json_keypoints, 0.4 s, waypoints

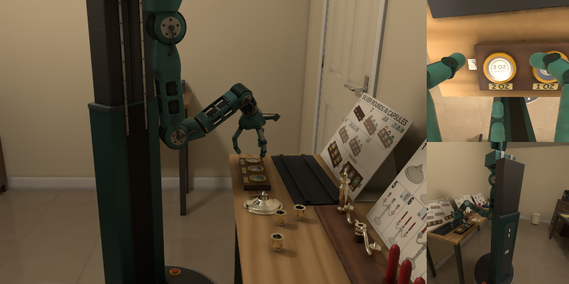R 226 311 72, 5 10 -99, 7 -99 -9, 94, tips 0 -56 152, 48 28 152, -48 28 152. Base. Camera 968 -994 602, -55 77 -32, 81 58 0
{"arm": {"points": [219.8, 299.2, 191.2, 222.2, 367.4, 77.2, 229.6, 253.9, 66.7], "thumb": [0.0, -55.6, 152.4], "index": [47.8, 27.6, 152.4], "middle": [-47.9, 27.7, 152.0]}, "base": [0.0, 0.0, 0.000]}

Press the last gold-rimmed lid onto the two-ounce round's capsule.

{"arm": {"points": [203.6, 264.5, 234.0, 223.8, 371.4, 157.6, 237.1, 270.2, 105.4], "thumb": [0.0, -55.9, 152.4], "index": [48.1, 28.0, 151.9], "middle": [-48.1, 28.1, 152.0]}}
